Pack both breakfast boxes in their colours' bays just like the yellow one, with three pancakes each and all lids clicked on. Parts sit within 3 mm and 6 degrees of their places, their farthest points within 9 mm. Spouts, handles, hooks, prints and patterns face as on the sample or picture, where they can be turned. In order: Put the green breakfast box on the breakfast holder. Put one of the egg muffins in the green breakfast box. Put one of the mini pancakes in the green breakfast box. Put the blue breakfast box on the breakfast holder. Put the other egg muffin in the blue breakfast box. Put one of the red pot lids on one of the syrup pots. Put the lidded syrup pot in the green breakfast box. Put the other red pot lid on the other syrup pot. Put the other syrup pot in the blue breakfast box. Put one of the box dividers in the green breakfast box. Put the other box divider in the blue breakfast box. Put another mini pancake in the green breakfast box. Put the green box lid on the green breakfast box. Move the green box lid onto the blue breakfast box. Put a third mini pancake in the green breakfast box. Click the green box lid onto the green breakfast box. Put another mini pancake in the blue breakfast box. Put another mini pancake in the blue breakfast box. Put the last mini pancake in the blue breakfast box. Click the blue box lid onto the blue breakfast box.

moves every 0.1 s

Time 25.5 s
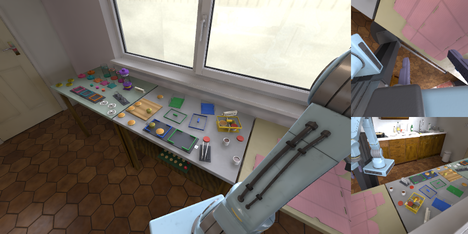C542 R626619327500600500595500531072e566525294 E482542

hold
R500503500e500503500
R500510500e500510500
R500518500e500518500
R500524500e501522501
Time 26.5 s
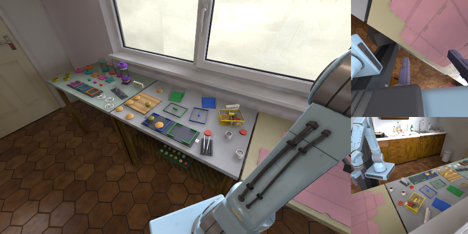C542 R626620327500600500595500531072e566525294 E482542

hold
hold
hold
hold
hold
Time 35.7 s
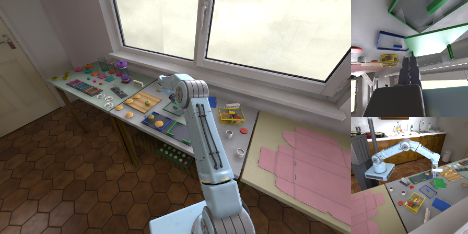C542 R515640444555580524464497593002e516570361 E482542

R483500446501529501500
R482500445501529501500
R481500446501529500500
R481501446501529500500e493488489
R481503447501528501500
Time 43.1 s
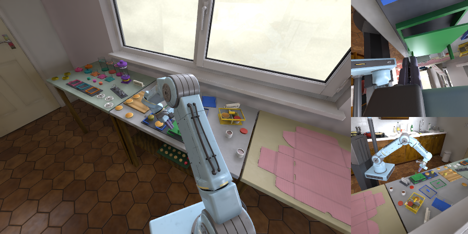C542 R499649396553581476552492585002e507561352 E482542

R500499500500500500500
hold
hold
hold
R500502500
R500504499501500500500
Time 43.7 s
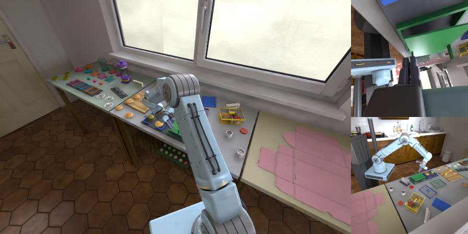C542 R499650396553581476552492585002e507561352 E482542

R500509499
R501511500500500500500e503506506
R502508500
R503503499
R500502498499500498500
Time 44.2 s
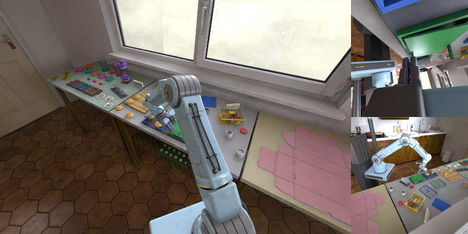C542 R500653395552582476552492585002e508563354 E482542

R499504499498500496500
R499504499498500496500
R498501498
R499500499497500501500
R500500500495500503500
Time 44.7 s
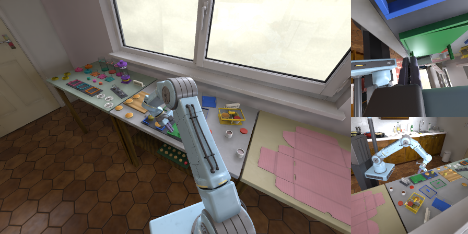C542 R499655395554579472552495585002e506565355 E482542

R501504501496500503500
R500506501
R500505500
R500503500500500500500
hold
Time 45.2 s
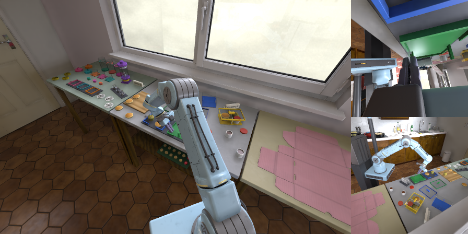C542 R499656395553580470552498585002e507566357 E482542

hold
R500502500
R500501500500500500510
R500501500500500500509
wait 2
R500499499
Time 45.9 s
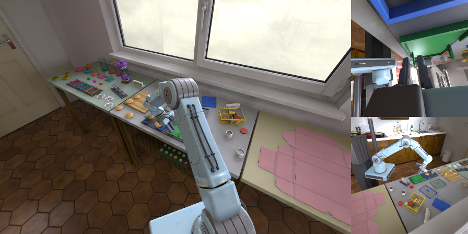C542 R499656395552580470552498585015e507566356 E482542

R499498498
R497498498
R497499498
hold
hold
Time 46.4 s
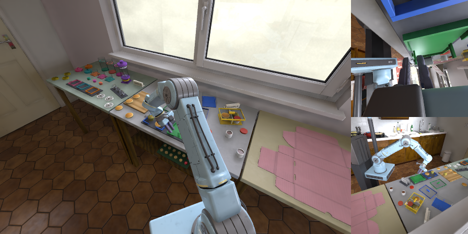C542 R498655394552580470552498585015e507566356 E482542

hold
R500489501
R499479501500502500538
R495475503502510502500
R491480507504520504500
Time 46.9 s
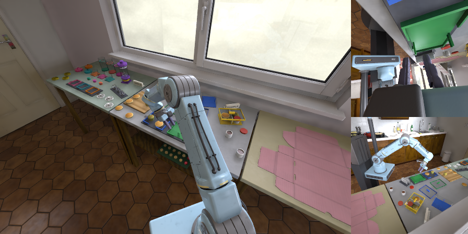C542 R497647395548581467560497580032e508563354 E482542

R488486513505526505500
R485492516506529505500
R483497517506529504500
R483498518507529503500
R482499518507529502500
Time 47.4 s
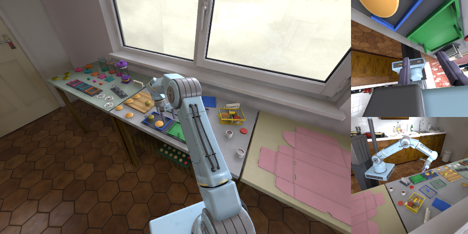C542 R488644404521589458593496537053e510567358 E482542

R483500519508529502500
R483500519508529501500
R483501519508529500500
R483501519508529499500
R484500520508529498500
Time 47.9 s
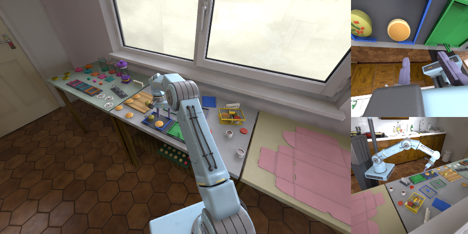C542 R479644414500594467598494483053e509571360 E482542

R484500520508529498500
R484501520507529497500
R485501520507529496500
R485502520506529495500
R485502520506529494500
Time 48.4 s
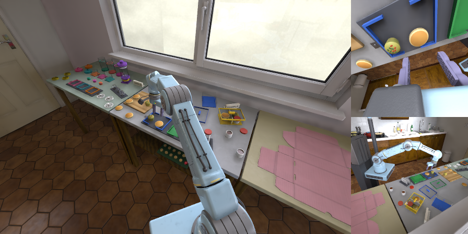C542 R471644425493598481574493434053e503576361 E482542

R485503519505529494500
R486504518504529493500
R487506519503529493500
R488508516503525493500
R491509513502523494500
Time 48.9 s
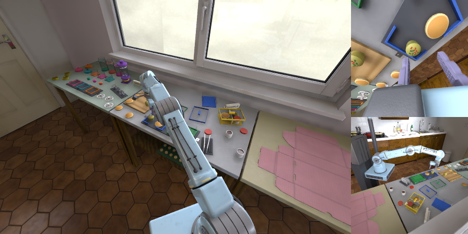C542 R464647435498599490531491405053e495591364 E482542

R493511508501518495500
R496514504501512497500
R498511502501507498500
hold
hold
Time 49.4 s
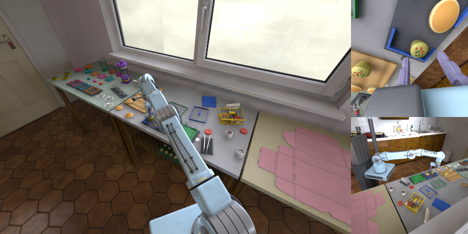C542 R462652437501600491514491401053e494603366 E482542

hold
hold
R500502500
R500508499
R500514498
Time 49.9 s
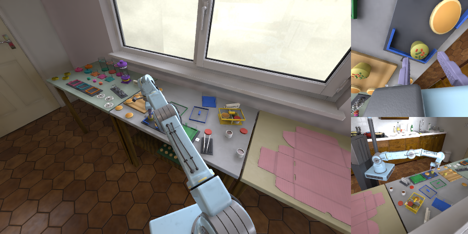C542 R462654436501600491515491402053e493602366 E482542

R500517498
R500516498500501500500
R500511497
R501504496
hold
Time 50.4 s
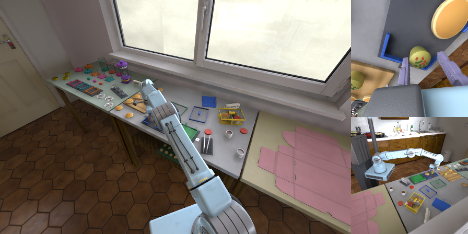C542 R463659435501600491514491401053e492599365 E482542

hold
R499500500
R499500500500500500484
hold
hold
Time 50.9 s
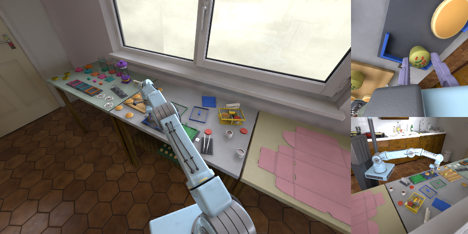C542 R462659435501600491514491401040e492599365 E482542

hold
R500500500500500500495
hold
hold
hold
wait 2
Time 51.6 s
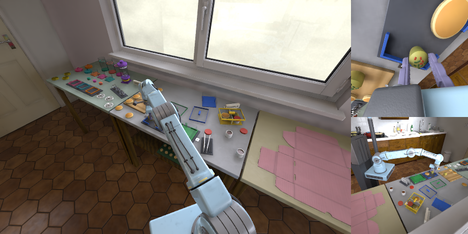C542 R462659435501600491514491401036e492599365 E482542

R501491500500497500500
R502480500500493500500
R506467497500486500500
R511462494500480500500
R520463489500477500500
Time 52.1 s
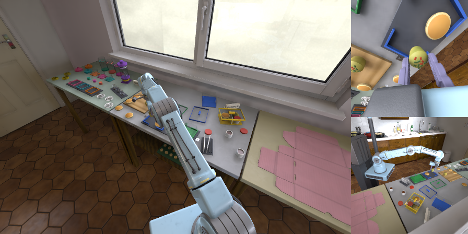C542 R465647434503600491533491406036e494590362 E482542

R526473484500477500500e516448484
R532481481500477499500e521448482
R537487478500476499500e523451481
R541494476500475499500
R543498474499474500500
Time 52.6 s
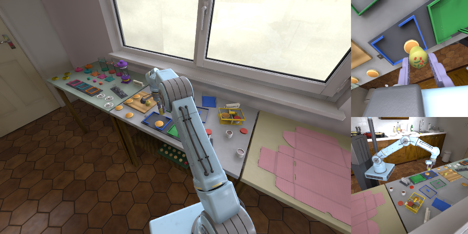C542 R483638423507600494571491430036e505563353 E482542

R543499474499474500500
R543500475500474499500
R543500474500473499500
R543501474500473500500
R542505476500474500500
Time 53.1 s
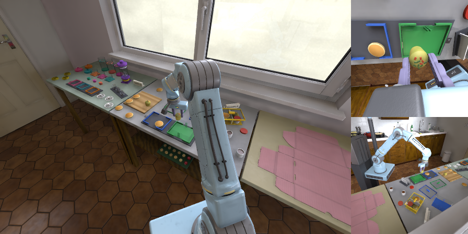C542 R506638409509600499596491473036e520546342 E482542

R538509478500476499500
R529513483500481499500
R518514490500488500500
R507512497500495500500
R501506500
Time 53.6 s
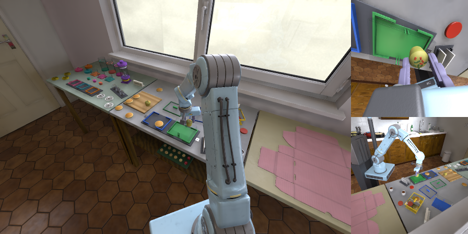C542 R519644401509600502600491502036e528542339 E482542

R501502500
hold
hold
hold
R500504499501498498500
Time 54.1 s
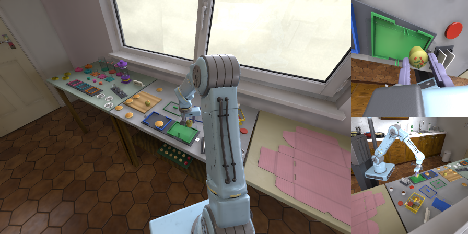C542 R519645401510599502599490502036e528542340 E482542

R501509499502497497500
R501514499
R501517500
R501519500
R501519500
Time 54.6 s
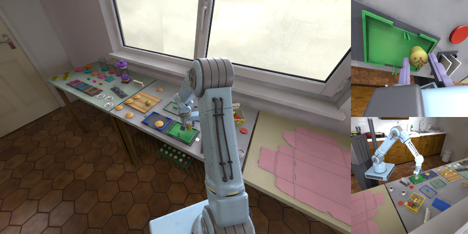C542 R520653401512599504599488505036e526545343 E482542

R502517500
R502513500
R501509500
R501505500
hold
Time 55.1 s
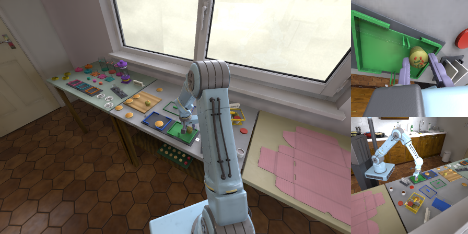C542 R521659401512599504599488505036e526548346 E482542

R500501500500500500506
hold
R500500500
hold
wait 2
R499497499
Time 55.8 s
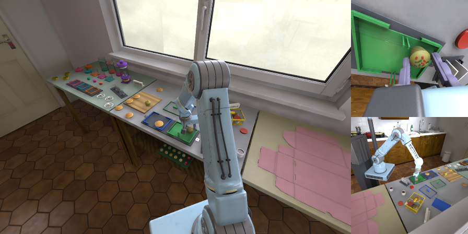C542 R521659401512599504599488505042e526548346 E482542

R498494499
R498486500
R497479501500499500523
R486474504500494501500
R471475508499489502500
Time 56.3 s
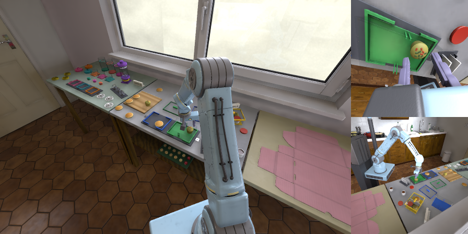C542 R518650402511599504599488508042e526545342 E482542

R459482511499487503500
R453491512498487503500
R449497513498486503500
R449500513498486503500
R450503512498486503500
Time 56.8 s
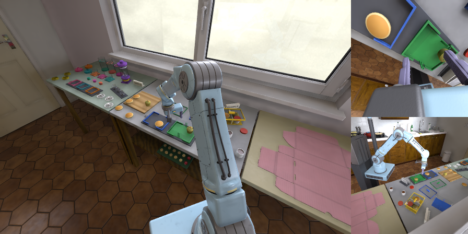C542 R493645408505600503594494533065e519549345 E482542

R451507512498486503500
R455514510498486503500
R462521509498487503500
R478522506499492502500
R491518502500496501500
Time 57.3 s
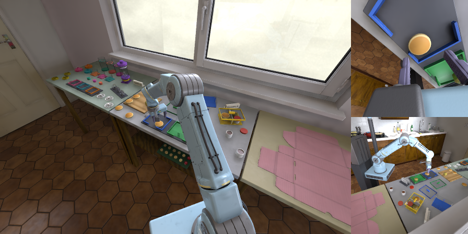C542 R472653413500600500584500554065e510562354 E482542

R498510500
R500505500
R500501500
hold
hold
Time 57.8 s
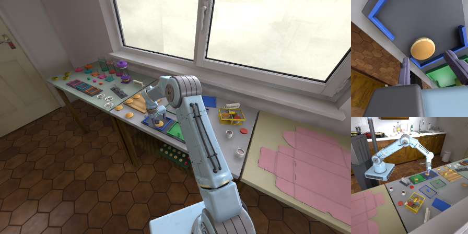C542 R471656413500600500584500555065e509563355 E482542

R500507500499500500500
R500514500
R501517501
R501514500500500501500
R501510501
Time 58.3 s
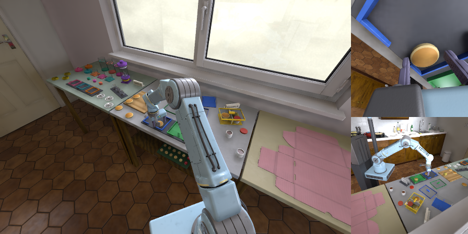C542 R471662414499600499584501555065e509567357 E482542

R501504501
R501501501
R501500500500500500488
hold
hold
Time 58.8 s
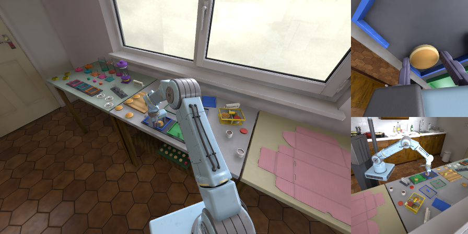C542 R472663414499600499584501555054e509567358 E482542

hold
hold
hold
R500491500
R501481500
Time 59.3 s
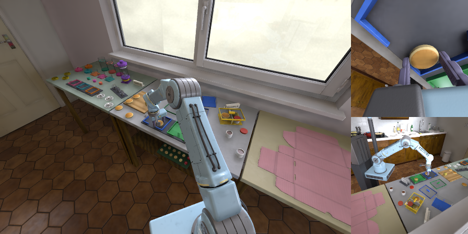C542 R472661414499600500584501555054e509567357 E482542

R505469498
R511463496
R522464491e521473485
R533472487
R541485485
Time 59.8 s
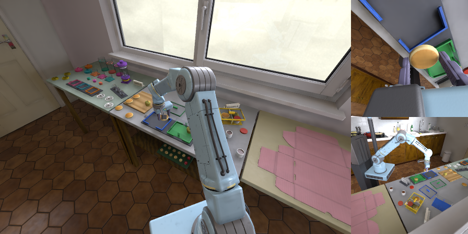C542 R483644409499600500584501555054e517554350 E482542

R543495483
R541503483499499500500
R537507485
R525511490
R512512496
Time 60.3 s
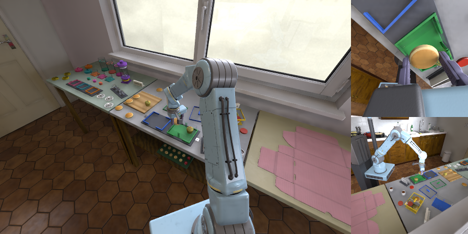C542 R501647402499600499583501556054e529547345 E482542

R503508499
R501504499
hold
hold
hold
R500502500
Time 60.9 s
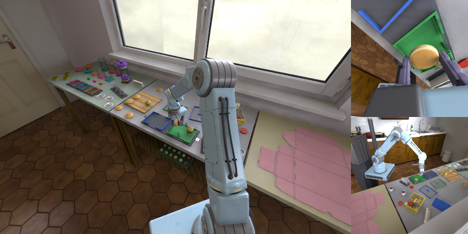C542 R502649402499600499583501556054e529547345 E482542

R500506499
R500513499
R500519500
R500522500
R500520500
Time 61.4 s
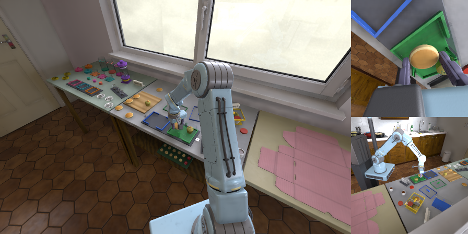C542 R502656401499600499583501556054e528551349 E482542

R500516500
R500512500
R500508499
R500505500
hold
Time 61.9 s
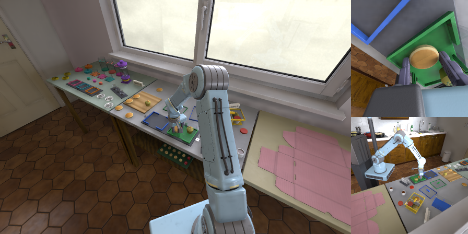C542 R501662401499600499583501556054e527554351 E482542

R500500500500500500503
hold
hold
hold
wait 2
R499499500499500500503
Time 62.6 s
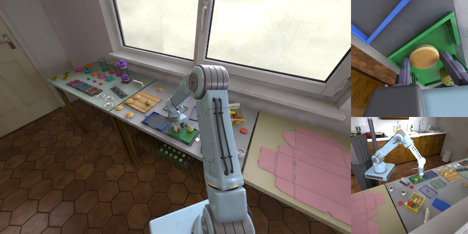C542 R501662401499600499583501556057e527554351 E482542

R499496500
R499487500
R500477500500500500462
R502465503501502500500
R507458510503505501500
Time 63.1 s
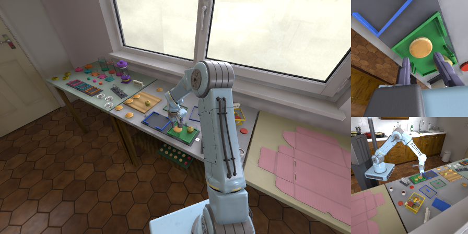C542 R502650402499600499584501554039e528549347 E482542

R517465522504509502500
R527479534505511503500
R533490542506512503500
R534496543507513503500
R535499544507513502500
